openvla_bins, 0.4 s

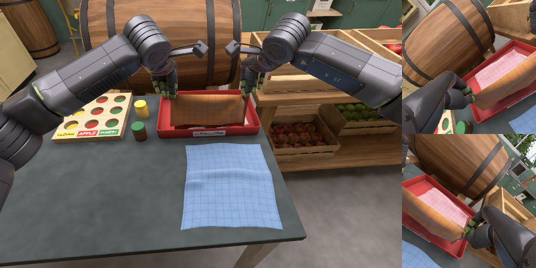R 135 -129 603, -3 69 73, -12 -73 68, 0, tips 15 39 123, 18 53 125, 4 54 125, -12 48 122, -27 50 110. L -84 -119 591, 3 68 73, 2 73 -68, 0, tips 16 -44 125, 21 -55 127, 2 -48 126, -13 -47 122, -28 -49 109. Base. Head -3 42. Camera 512, 0 -68 -73

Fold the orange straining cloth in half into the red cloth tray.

128 128 128 128 128 128 0 128 128 128 128 128 128 128 128 128 128 128 128 128 128 128 128 128 128 128 128 128 0 128 128 128 128 128 128 128 128 128 128 128 128 128 128 128 128 128 128 128 128
